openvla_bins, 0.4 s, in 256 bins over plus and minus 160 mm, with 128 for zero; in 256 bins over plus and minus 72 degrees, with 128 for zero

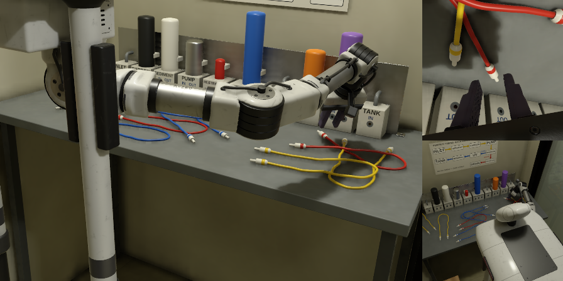R 317 -48 1344, -15 63 76, -97 4 -23, 30. Base. Camera 479, 4 -93 -36

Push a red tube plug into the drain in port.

129 133 136 133 118 126 60 128 128 128
